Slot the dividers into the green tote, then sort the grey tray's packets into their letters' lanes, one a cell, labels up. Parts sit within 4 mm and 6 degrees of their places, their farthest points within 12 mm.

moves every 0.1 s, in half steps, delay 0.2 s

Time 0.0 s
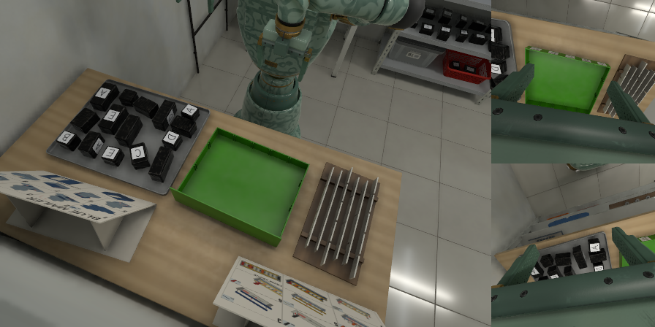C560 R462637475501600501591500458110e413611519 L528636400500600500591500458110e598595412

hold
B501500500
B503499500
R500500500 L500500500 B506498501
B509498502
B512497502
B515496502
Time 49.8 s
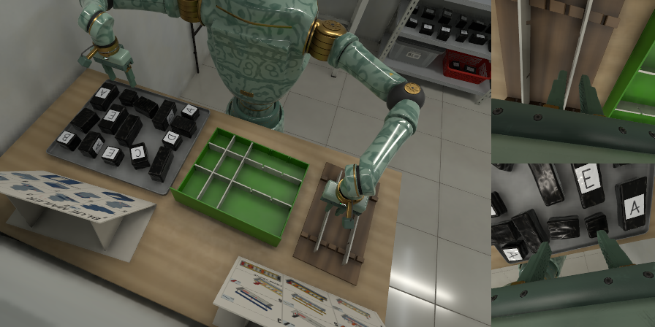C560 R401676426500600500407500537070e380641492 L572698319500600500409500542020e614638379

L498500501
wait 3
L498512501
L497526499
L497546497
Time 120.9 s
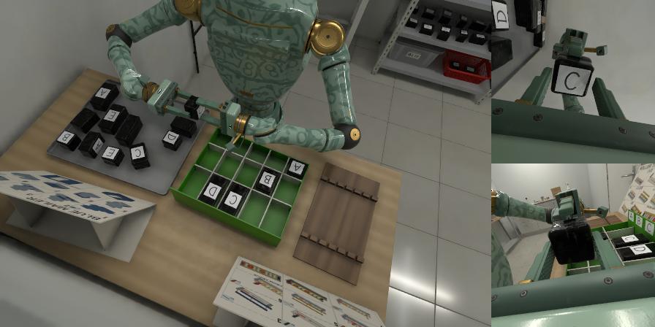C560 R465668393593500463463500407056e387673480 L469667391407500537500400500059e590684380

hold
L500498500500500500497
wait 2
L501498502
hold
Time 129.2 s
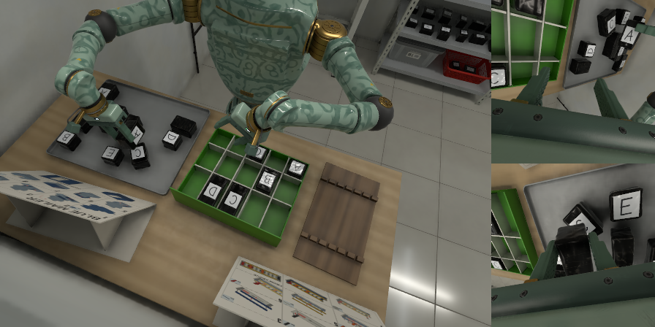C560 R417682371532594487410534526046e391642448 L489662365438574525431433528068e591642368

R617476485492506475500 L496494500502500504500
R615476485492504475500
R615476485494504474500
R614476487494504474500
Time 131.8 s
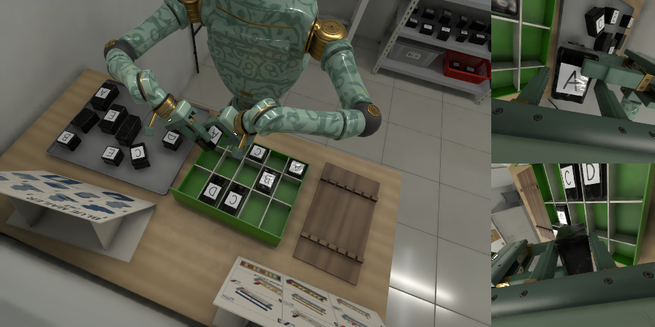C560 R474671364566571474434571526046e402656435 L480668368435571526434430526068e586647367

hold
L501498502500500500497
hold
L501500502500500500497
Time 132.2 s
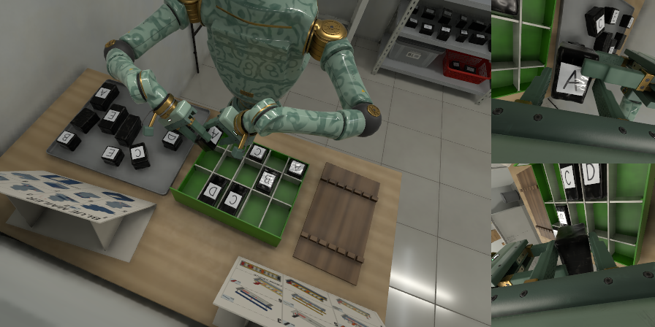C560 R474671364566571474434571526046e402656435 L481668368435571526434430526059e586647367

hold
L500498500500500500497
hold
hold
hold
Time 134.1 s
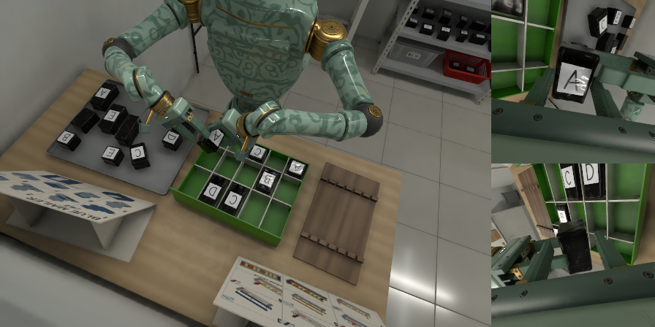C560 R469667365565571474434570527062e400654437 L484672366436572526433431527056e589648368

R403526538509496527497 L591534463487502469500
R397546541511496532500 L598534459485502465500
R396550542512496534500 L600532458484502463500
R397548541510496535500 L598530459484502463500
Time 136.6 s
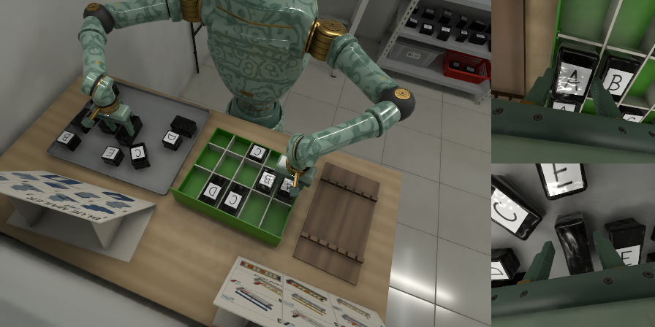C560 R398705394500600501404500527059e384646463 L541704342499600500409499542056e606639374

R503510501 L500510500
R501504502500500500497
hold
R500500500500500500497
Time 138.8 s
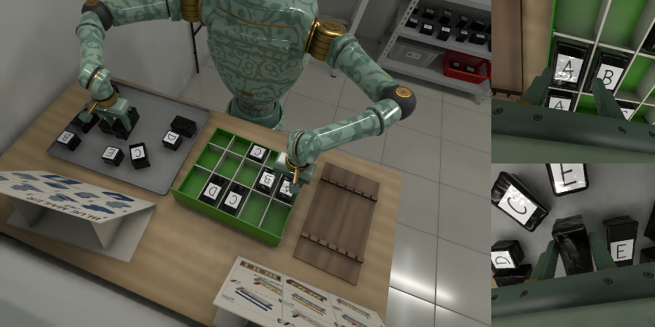C560 R402691393503600498401504512046e384640464 L534692345490599503409489541065e605636374

R569480487486424485500 L412444538514498533500
R569482487482424486500 L412442538516498532500
R569482487479426488500 L410442539516498532500e474506488
R569482487479426488500 L409442537514498533500e472506489
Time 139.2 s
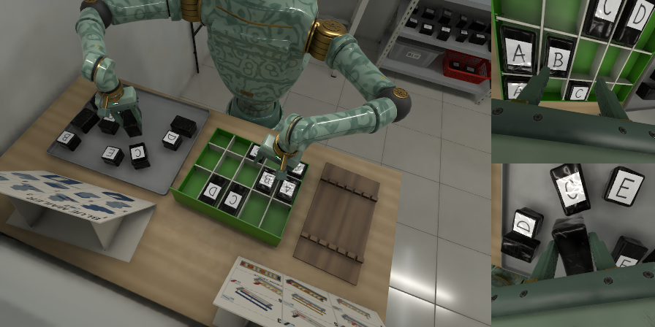C560 R414687390515599493407511465046e385639461 L517682352470595511413468538068e600638372

R569482487475426490500 L411442536514498533500
R569480487473428491500 L414442537514498533500
R568482489471428492500 L420446537513498531500
R569482487467428492500 L428452530513498527500
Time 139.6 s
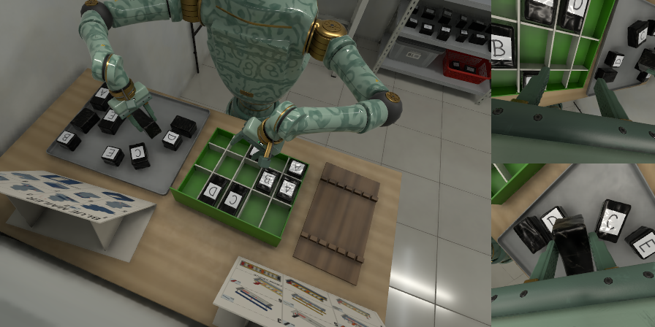C560 R431683387529595487446505416046e386640458 L496668361447582521424443532068e593639369

R569480487463430493500 L449464523510498520500
R570480488462432494500 L469476515504500513500
R570480488461432497500 L487488506502500508500
R569480487459434498500
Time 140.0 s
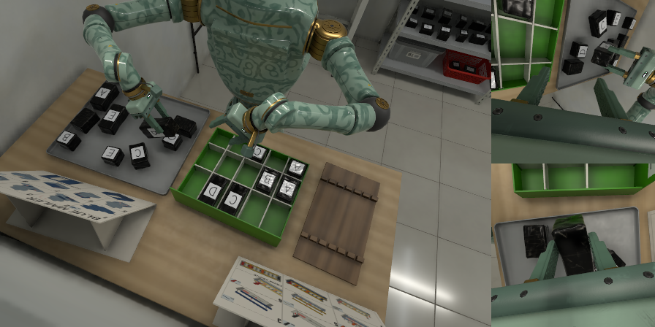C560 R443680384540590482488486402046e387642455 L485661365436573526432431527068e588642368

R567478487456436497500
R567478487454436498500 L501500502
R568478489451438499500
R568480489451440499500
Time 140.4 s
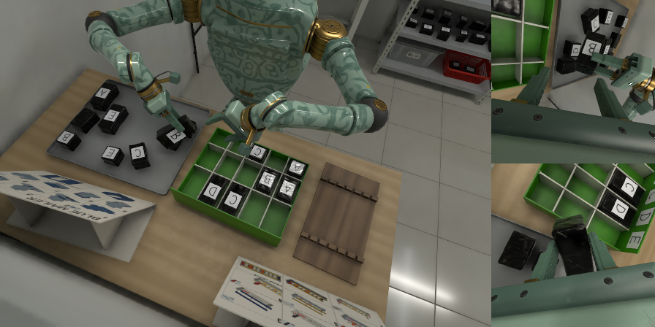C560 R458676381552583478533457416046e390645450 L485660365435571526434429526068e588642368

R562480490453446498500
R556482491457452499500
R539488494467466500500
R525492497480480501500
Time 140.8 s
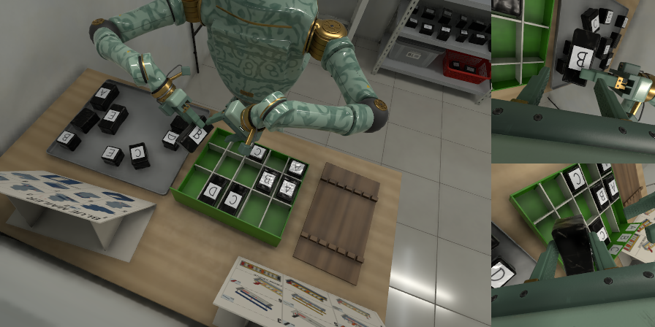C560 R473672378563573474562432461046e393648445 L485660366435571526434429526068e588642368

R511494499491490500500
hold
hold
hold
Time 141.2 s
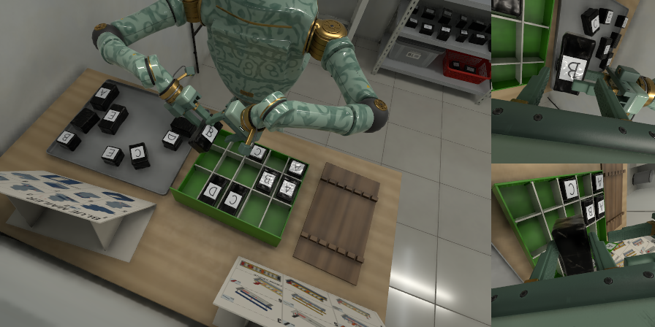C560 R476671377566571474566429474046e394649444 L485660366435571526434429526068e588642368

L501498502495506503500
L501498502487516504500
L500500500474530510500
L498500501461542516500
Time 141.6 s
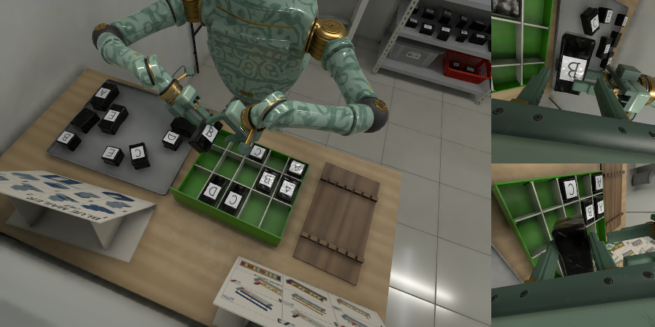C560 R476671377566571474566429473046e394649444 L485660366435571527437430533068e588642368

L498500501451552519500
L501498502448558521500
L501498502446560522500
L501500502446560522500
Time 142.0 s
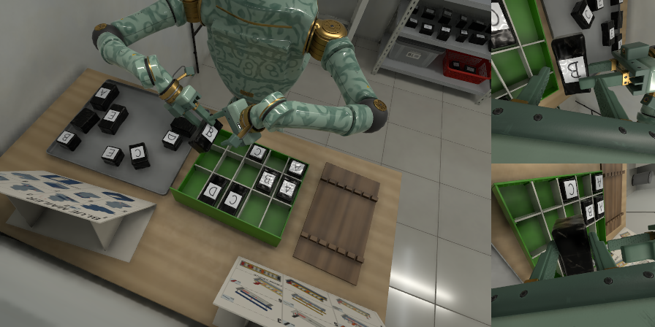C560 R476671377566571474566429473046e394649444 L484660366435571527470444577068e588642367

L498500501446558522500
L498500501446558522500
L501498502446560522500
L501498502446560522500
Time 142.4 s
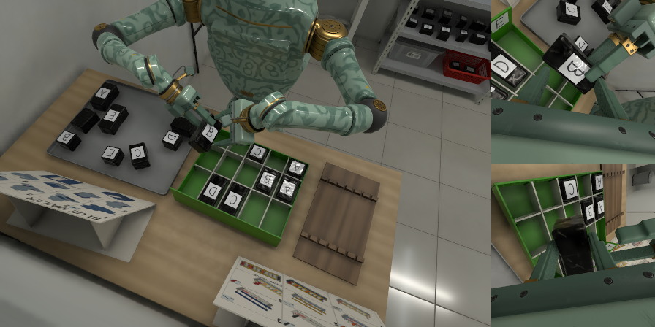C560 R476671377566571474566429473046e394649444 L484660366435571526515478596068e588643367

L500498500446560522500
L498500501446560522500
L501500502446560522500
L501500502446560522500
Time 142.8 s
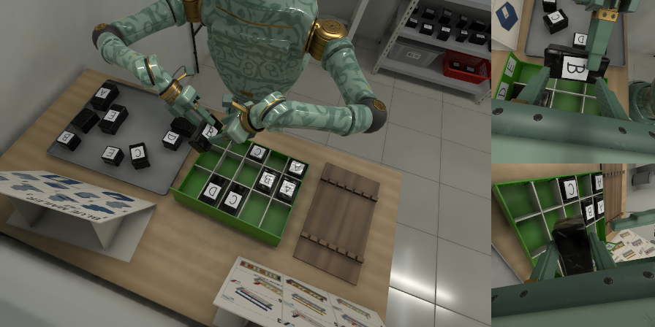C560 R476671377566571474566429473046e394649444 L484660365435571526551515585068e587643367

L500498500446560522500
L498498501446560522500
L499498503446560522500
L501500502446560522500
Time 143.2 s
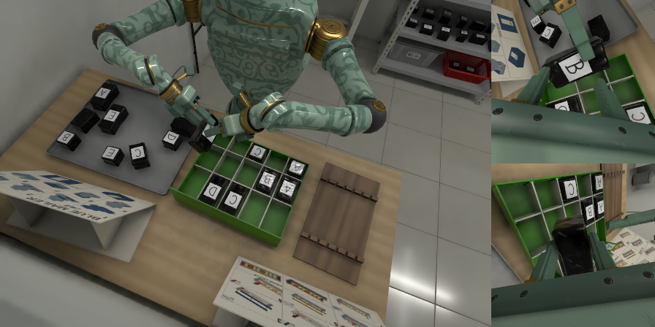C560 R476671377566571474566429473046e394649444 L484661365435571526574552543068e587643367

L501500502446560522500
L496504502448556521500
L482520509463540516500
L467536514482522509500
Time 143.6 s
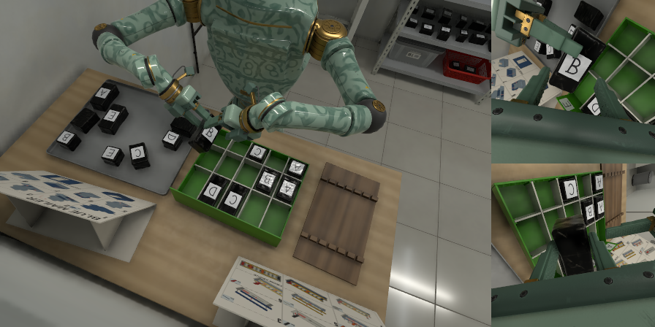C560 R476671377566571474566429473046e394649444 L484661366435571526571570487068e587643367

L466536517493508503500
L477524511498502501497
L490510507
L497502504500500500497
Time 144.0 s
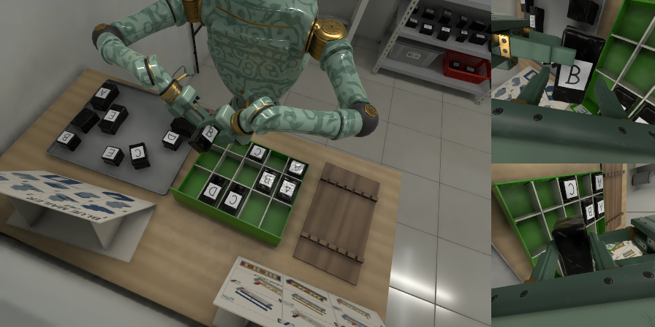C560 R476671377566571474566429473046e394649444 L477668368435571527566571474065e583647367

hold
L500498500500500500497
hold
L501498502500500500497
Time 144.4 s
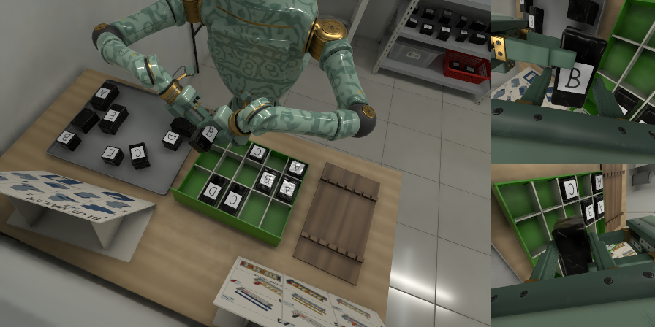C560 R476671377566571474566429473046e394649444 L477668368435571527566571474059e582647367

hold
L501498502500500500497
hold
hold
hold
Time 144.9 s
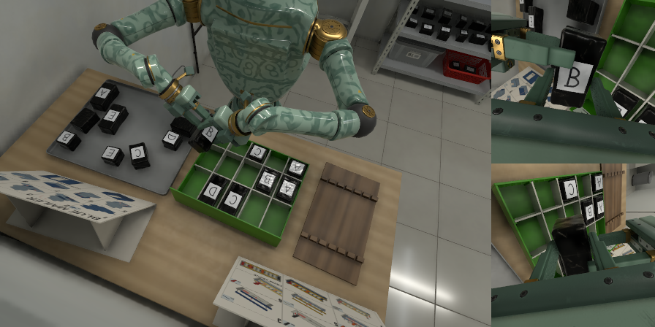C560 R476671377566571474566429473046e394649444 L477668368435571527566570474056e582647366

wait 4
R501500502498500501516
hold
hold
hold
L503500501
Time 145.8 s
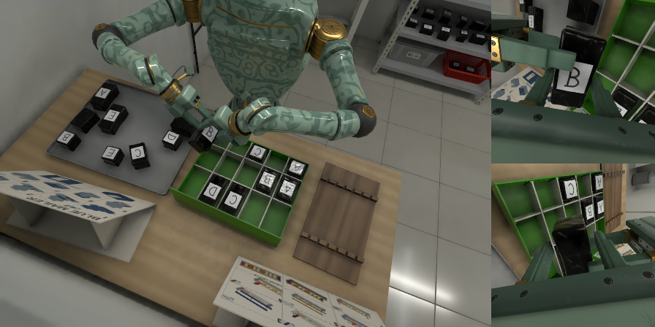C560 R476671377566571474566429474062e394649444 L477668368435571527566570474056e582647367

R493490503 L508508498
R482480509502502499500 L517516494502496499500
R462466518504504500500 L528522484509484491500
R449462527511510504500 L534526475520468481500
R452490534526528508500 L534524468531454472500
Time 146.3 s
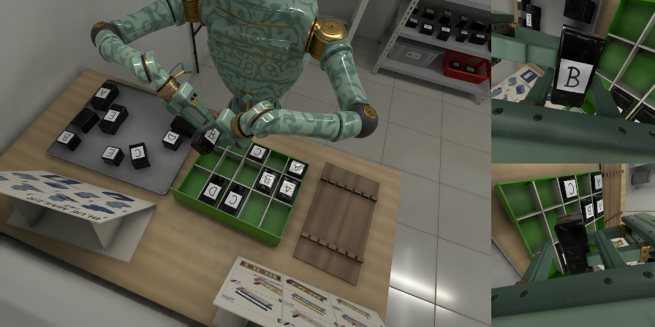C560 R472667379565571474565430472062e392647447 L480671366435572526569569479056e585648367

R465528537542544513503 L530520466535444467500
R473548540548554517500 L530516466536438465500
R473552540546556518500 L530516466536436465500
R474552542544558517500 L528514466533436466500
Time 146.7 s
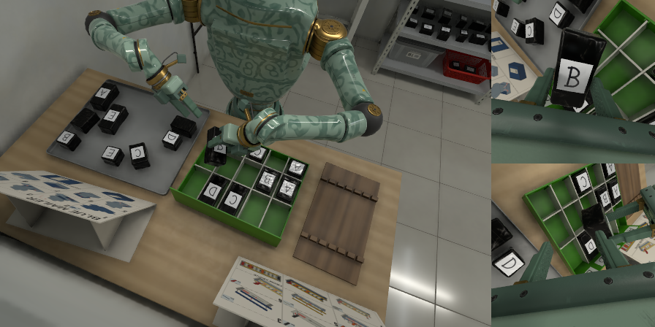C560 R463672388549584478555450433065e389642451 L488677358445581520582548530056e586646367

R472550543540560518500 L528514466531434467500
R472550543536564520500 L529514464529432468500
R471550541535564521500 L530516466525430470500
R471550541531566523500 L528516466524430471500
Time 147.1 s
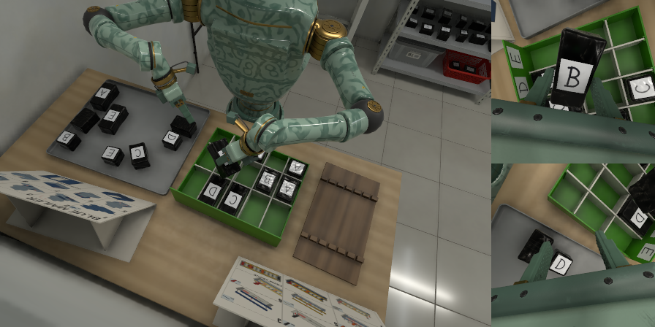C560 R457683396529595486522479405065e389640452 L494680351457589516564517575056e585642367

R473548540526566525500 L530514466522428472500
R474544539521562525500 L530514466519428471500
R477538535518556523500 L530512466516426472500
R482528527512540516500 L528512466512426474500
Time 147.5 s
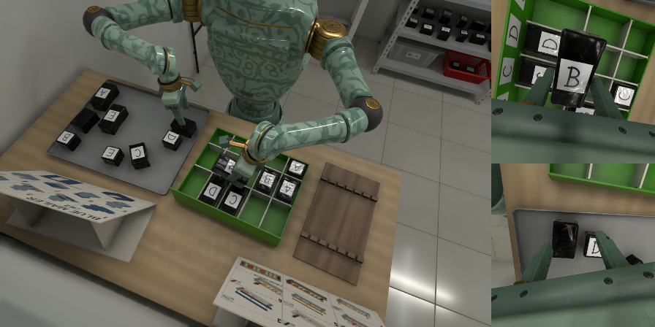C560 R451693404507600495478497402065e390639450 L500684343470595511518494598056e583640367

R491516518510526511500 L530514466510424475500
R495506509 L529514464508424476500
R499502503501504502500 L529514464507424477500
L530512466503424479500
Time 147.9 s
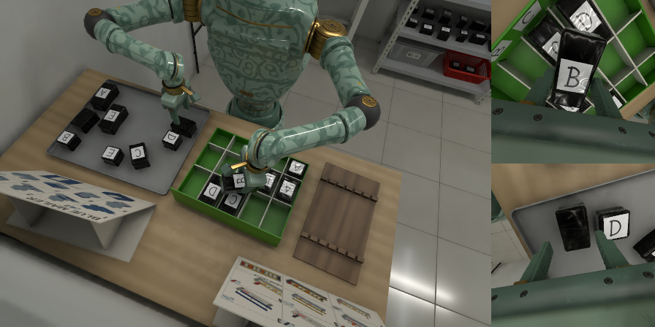C560 R449696407500600500463500407065e391640449 L505687336481598506469488594056e580638366

L531512467501424479500
L527512469499428480500
L525510473498436483500
L517506481497452488500
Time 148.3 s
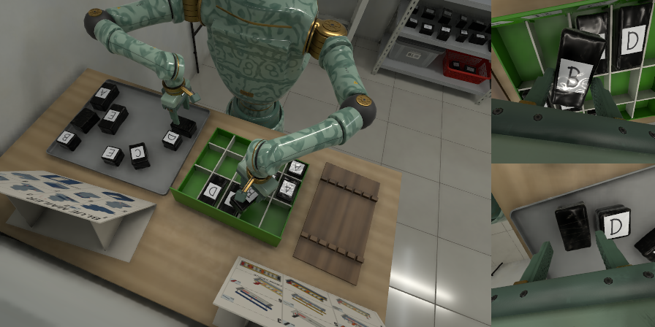C560 R449696407500600500462500407065e391640449 L511690329494600502423494563056e576637366

L512502488498470492500
L506500495498486496500
L502498499
hold
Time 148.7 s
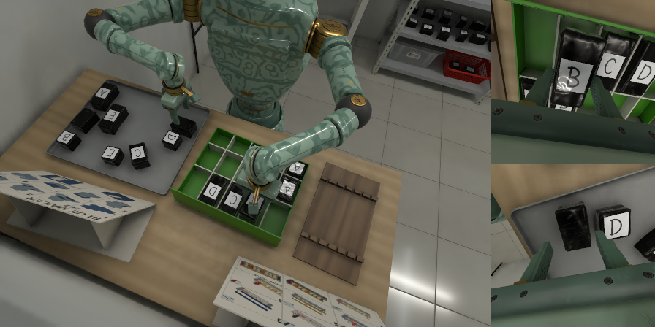C560 R449696407500600500462500407065e391640449 L514691326500600500409500542056e574637366

hold
hold
hold
L501496502
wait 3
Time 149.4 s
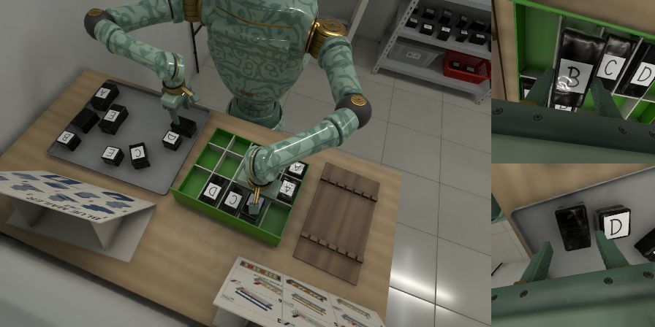C560 R449696407500600500462500407065e391640449 L514691326500600500409500542056e575637366

R500506500 L498506496
R498516501500504500500 L497518495501500502500
R496534502500506500500 L497536495
R495548503500508500500 L498548496
R496550502 L499552498
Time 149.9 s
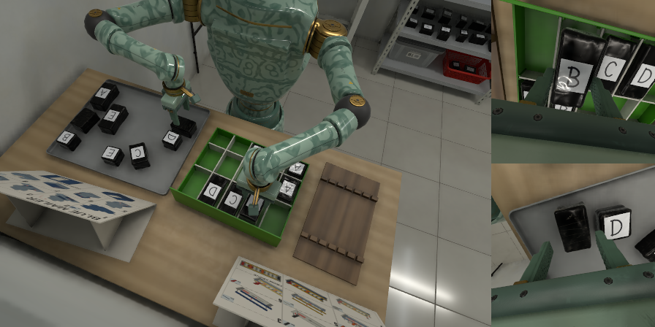C560 R448700407500600500460500408065e391642449 L513695325500600500409499542056e574639366

R498546501 L500550500
R501534502 L501538502
R501522502500500500497 L501522502498500501505
R501510502 L501508502
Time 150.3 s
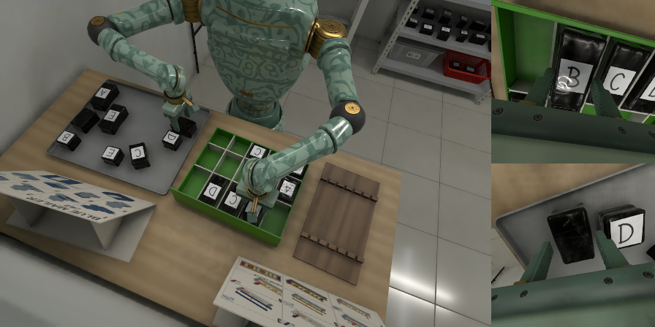C560 R448709407500600501458500409065e391647449 L513705324500600500409499542056e573645366

R501502502500500500497
R500500500500500500497
R500500500500500500497
R501498502500500500497
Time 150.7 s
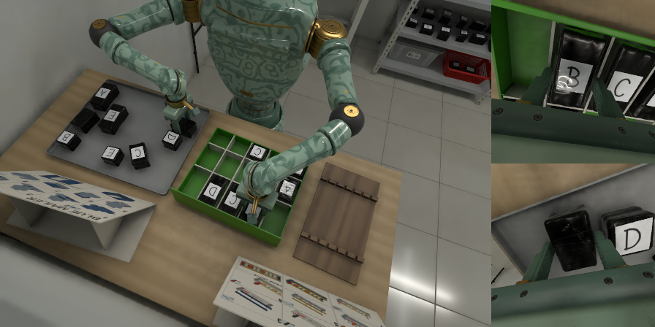C560 R448711408500600501458501409059e391648449 L513707324499600500409499542061e573646366

R501498502498500501497
R500498500498500501497
hold
hold
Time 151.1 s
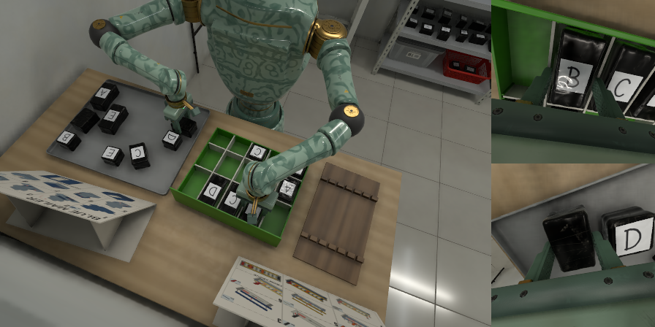C560 R448711407500600500458500409056e391648449 L513707324499600500409499542061e573646366

R501498502
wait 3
R500496500
R500486500 L500490500
R501472502 L498478501
R501448502 L498456505502502504500
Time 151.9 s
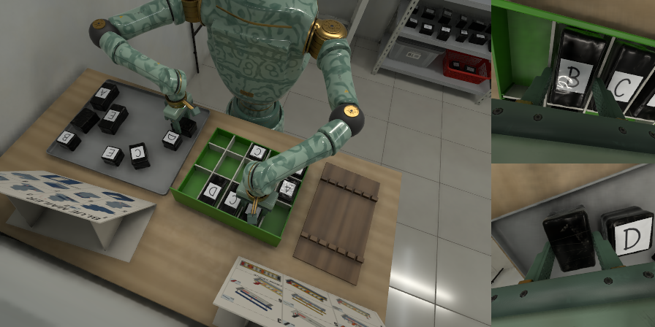C560 R448709407500600500458500409056e391648449 L513706324499600500409499542061e573646366

R502426499498500496500 L494442512502508508500
R511420490495500485500 L486446527504522522500
R521428483491500471500 L477462544507536537507
R530450474484498459500 L472472553508542545500
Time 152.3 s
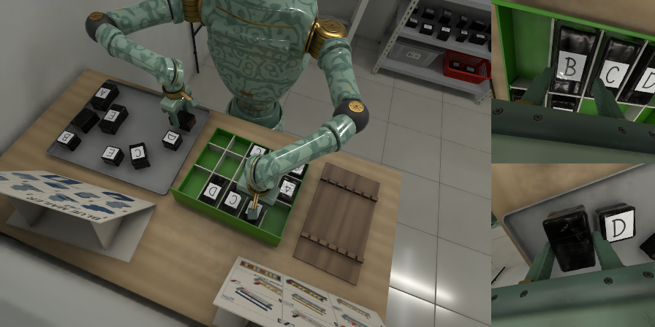C560 R449695406507600497458500409056e390642451 L511695328488599502415489552063e577642366

R534466470481498451500 L472472556507542548500
R536472469479498448500 L472472556503542547500
R536472469479500448500 L472472556499542549500
R536472469477500449500 L472472556498540552500
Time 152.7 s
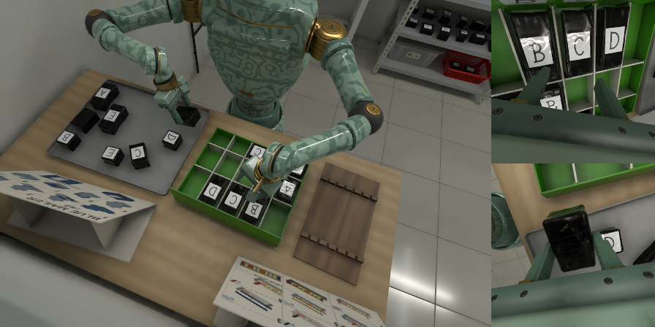C560 R456687400540590484460502408056e386648458 L505690339459590513443463573068e589647368

R535470467477498449500 L473470555495538554500
R534468470478498446500 L473468555490536554500
R533468471478500446500 L473468555489534554500
R532468469477500447500 L473468555487532555500
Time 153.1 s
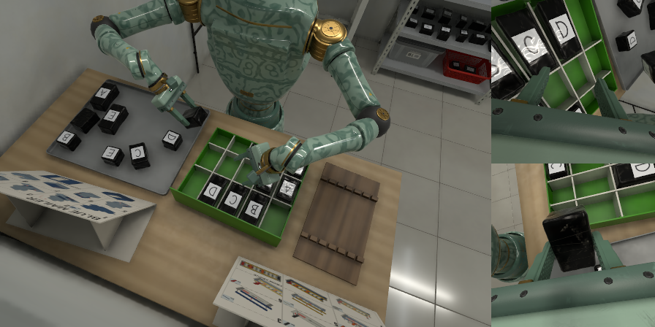C560 R463681393570566473462502408056e385658465 L500683351433571524481453586068e598656372

R532466469477500449500e512554512 L475468554485528556500
R530466470477500449500e519558507 L475466554483524557500
R526466472477500449500 L477466553481520558500
R524468475479500452500 L477466553480516559500
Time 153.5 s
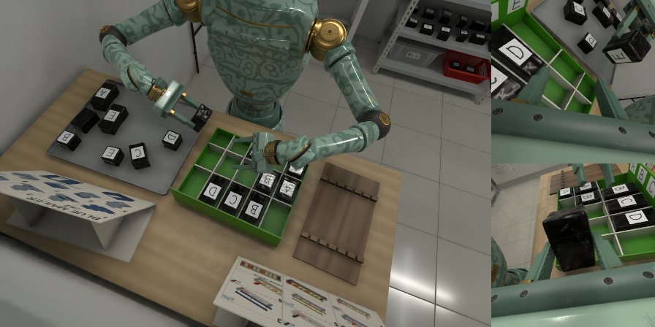C560 R470674386588531465463501407056e388669468 L494676362415543531516464592068e604666377

R521472479482500458500 L479466552478514560500
R517478485487502469500 L481466549479512557500
R511486490493502481500 L483470544481510549500
R505492497496500491500 L487478533486506536500
